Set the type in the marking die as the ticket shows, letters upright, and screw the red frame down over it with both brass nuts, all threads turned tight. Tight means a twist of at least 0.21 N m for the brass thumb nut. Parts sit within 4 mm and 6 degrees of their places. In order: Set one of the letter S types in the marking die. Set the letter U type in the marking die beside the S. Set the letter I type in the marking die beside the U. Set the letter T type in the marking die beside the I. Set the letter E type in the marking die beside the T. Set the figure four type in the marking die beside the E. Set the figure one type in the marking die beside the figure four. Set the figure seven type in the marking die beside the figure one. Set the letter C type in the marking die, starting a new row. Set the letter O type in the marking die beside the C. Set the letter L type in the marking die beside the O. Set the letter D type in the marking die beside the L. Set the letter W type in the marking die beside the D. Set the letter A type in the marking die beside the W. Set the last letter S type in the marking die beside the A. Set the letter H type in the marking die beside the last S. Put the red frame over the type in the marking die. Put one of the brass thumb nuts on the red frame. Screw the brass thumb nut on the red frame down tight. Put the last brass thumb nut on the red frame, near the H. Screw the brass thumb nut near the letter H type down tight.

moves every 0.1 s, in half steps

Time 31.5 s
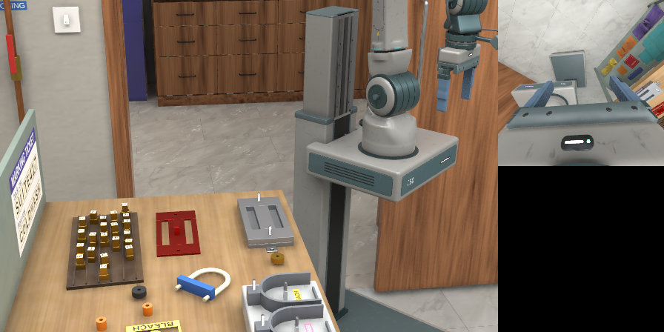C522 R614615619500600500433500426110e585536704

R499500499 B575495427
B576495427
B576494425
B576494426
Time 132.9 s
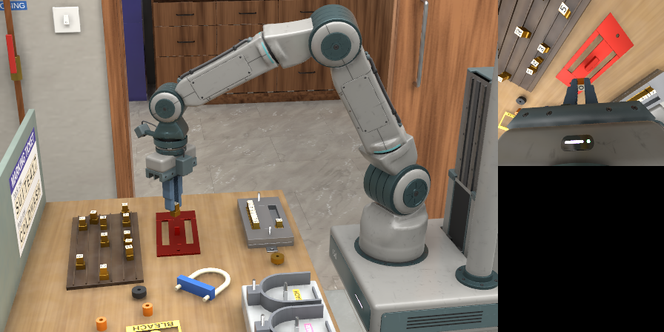C522 R460661585499600500561501580012e540566579

R629500527500558498500
R631498527500558498500
R629498527500558498500
R627500525502558500500
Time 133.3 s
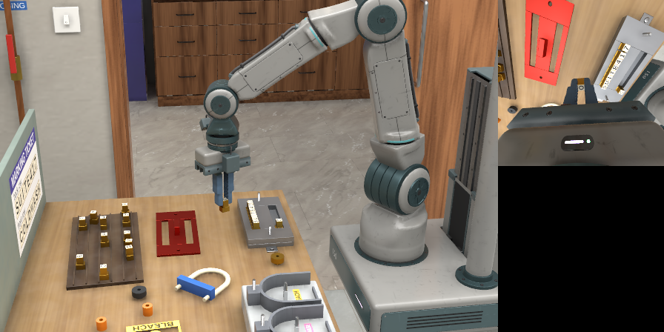C522 R487661590500600499588501548012e563558590

R623502525502554500500
R614506523500548498500
R588516520500538498500
R556526511500520498500
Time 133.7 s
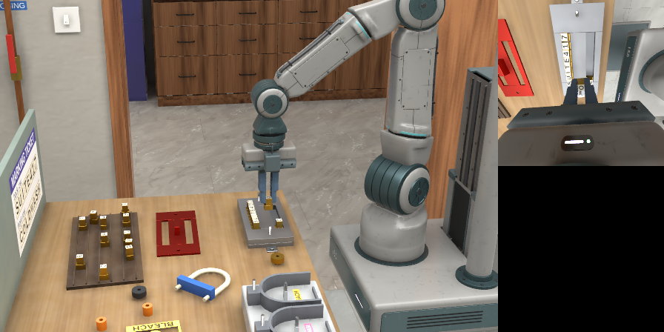C522 R508662595499600500598501519012e583557606

R528526505500508500500
R510514502
hold
hold
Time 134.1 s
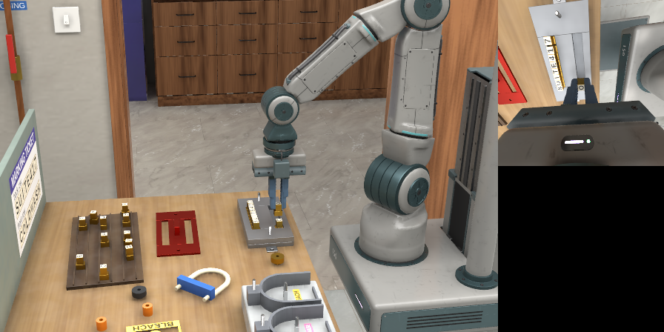C522 R513666596499600500599501513012e585557607

hold
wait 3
R500516500
R500530500
R500534498
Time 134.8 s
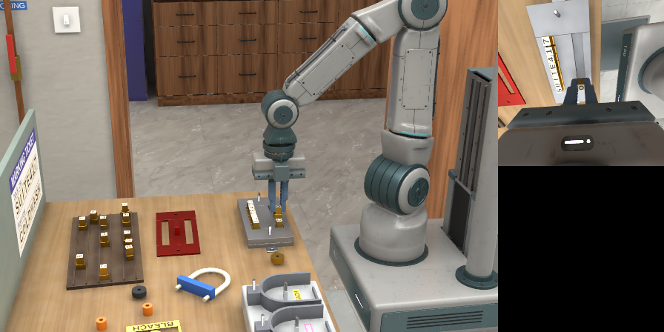C522 R513669596500600500599501513012e582557606

R500526496
R502520496
R500518494
hold
